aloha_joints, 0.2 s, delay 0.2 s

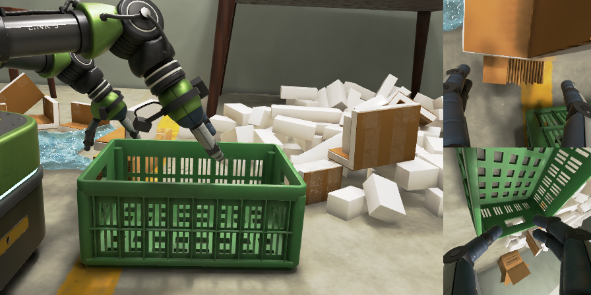R joints -40 10 86 -28 -74 -51, 545 131 233, 43 55 -72, -39 83 41, 43, tips 0 -30 145, 12 30 147, -12 30 147. L joints 57 -20 102 37 -55 93, 292 484 123, 5 31 -95, 99 -16 0, 126, tips 0 75 145, 12 -74 147, -12 -74 147. Torso joints 44. Camera 544 -577 419, 3 96 -26, 100 -2 5
[0.999, -0.343, 1.774, 0.644, -0.958, 1.615, 1.00, 0.000, 0.075, 0.145, 0.012, -0.074, 0.147, -0.012, -0.074, 0.147, -0.699, 0.171, 1.506, -0.496, -1.284, -0.893, 0.34, 0.000, -0.030, 0.145, 0.012, 0.030, 0.147, -0.012, 0.030, 0.147, 0.044]

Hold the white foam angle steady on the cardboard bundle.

[1.003, -0.326, 1.624, 0.720, -0.798, 1.452, 1.00, 0.000, 0.075, 0.145, 0.012, -0.073, 0.146, -0.012, -0.074, 0.147, -0.641, 0.211, 1.327, -0.536, -1.227, -0.793, 0.35, 0.000, -0.031, 0.145, 0.012, 0.031, 0.147, -0.012, 0.029, 0.147, 0.044]
